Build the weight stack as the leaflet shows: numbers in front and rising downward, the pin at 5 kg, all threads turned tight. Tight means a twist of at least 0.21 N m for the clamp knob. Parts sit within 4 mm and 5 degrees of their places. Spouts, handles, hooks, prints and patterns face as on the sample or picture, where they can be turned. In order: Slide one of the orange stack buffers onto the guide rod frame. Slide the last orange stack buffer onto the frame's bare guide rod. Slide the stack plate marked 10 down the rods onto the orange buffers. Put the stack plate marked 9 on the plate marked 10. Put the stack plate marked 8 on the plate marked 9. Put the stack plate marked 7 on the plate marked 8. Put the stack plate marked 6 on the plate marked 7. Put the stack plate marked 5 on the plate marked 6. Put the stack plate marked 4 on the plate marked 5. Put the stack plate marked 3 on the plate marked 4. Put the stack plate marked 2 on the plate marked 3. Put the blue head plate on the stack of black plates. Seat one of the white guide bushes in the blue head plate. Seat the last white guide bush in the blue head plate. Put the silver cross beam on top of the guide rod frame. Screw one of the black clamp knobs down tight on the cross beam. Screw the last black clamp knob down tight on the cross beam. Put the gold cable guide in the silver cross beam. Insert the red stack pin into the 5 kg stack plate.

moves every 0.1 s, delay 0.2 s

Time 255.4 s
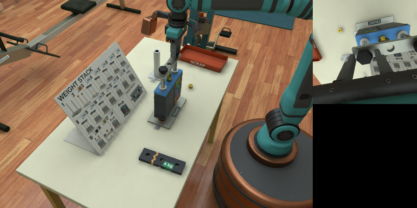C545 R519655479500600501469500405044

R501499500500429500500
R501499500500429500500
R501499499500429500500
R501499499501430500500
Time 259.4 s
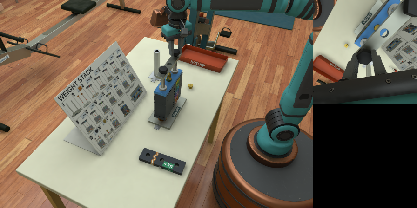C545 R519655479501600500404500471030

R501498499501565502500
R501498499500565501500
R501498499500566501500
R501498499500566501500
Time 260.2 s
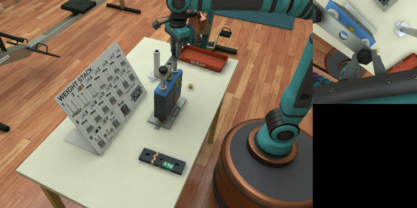C545 R519656479500600500466500594030

hold
R501497499501504501500
hold
hold
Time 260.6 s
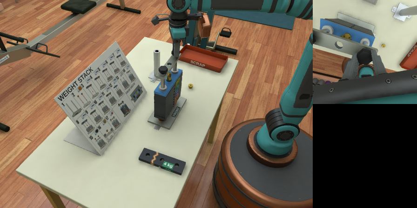C545 R519656479500600500490500599030

R501497499501499501515
hold
hold
hold
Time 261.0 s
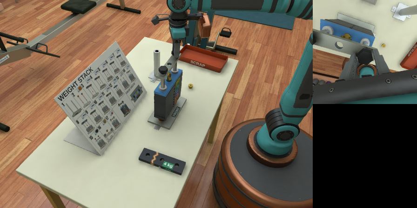C545 R519655479499600500490500599045

R501500500500496500500
R501499500500477500500
R501499500500455500500
R501499500501437500500
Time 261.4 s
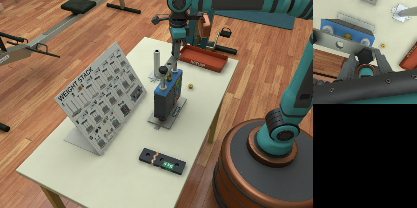C545 R519655479499600500487499599045

R502499500501431500500
R502499499501429500500
R502498499501429500500
R501498499501429500500
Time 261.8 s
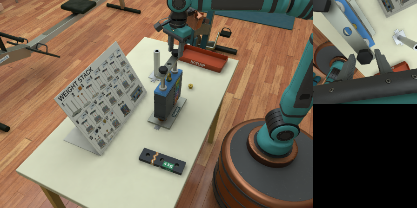C545 R519655479499600500419499559045

R501499500501430500500
R501499500501430500500
R502499500501430500500
R502498499500429500500
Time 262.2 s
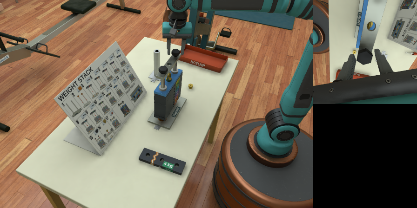C545 R519655479499600500400500490045

R502498499500429500500
R501499500500429500500
R501499500501430500500
R501499500501430500500
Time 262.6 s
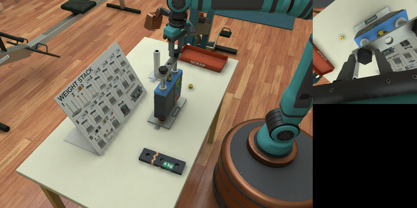C545 R519655479500600500450500414045

R501498499500430500500
R502498500500429500500
R502499500500429500500
R502499500500429500500
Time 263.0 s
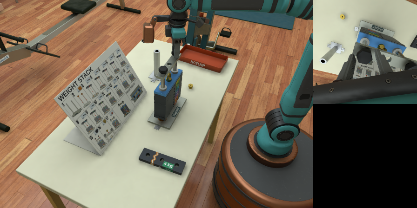C545 R519655479499600501520501402045

R501499499501429500500
R501499499501430500500
R501499499501430499500
R501499500501430499500
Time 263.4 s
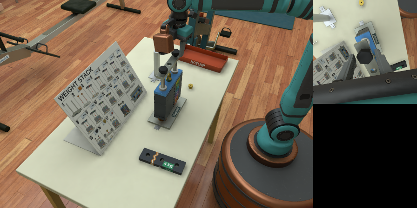C545 R519655479499600501591502459045

R501499500500431499500
R501498500500440499500
R502498499500454500500
R501498499501472500500
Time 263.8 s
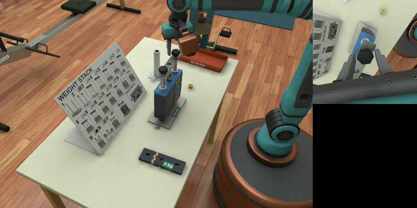C545 R519655479499600500593501537045

hold
hold
hold
R502499500
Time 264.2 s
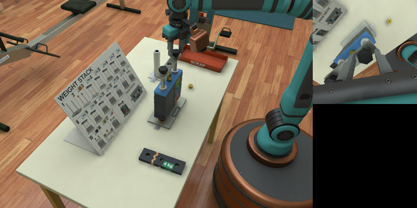C545 R519655479499600501581500559045

R502499500500500500460
R502499500500500500460
R501499499500500500464
hold
R501499499500513500500
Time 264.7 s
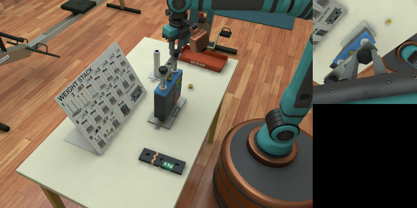C545 R519655479499600501581500559030

R501499499499535500500
R501499499499556501500
R501499499499567501500
R501499499499570501500
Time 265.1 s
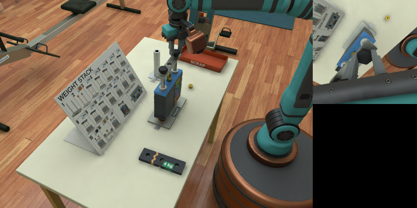C545 R519655479499600501595500530030

R501499499499570501500
R501499499499570501500
R501499499499570502500
R501499499499571502500
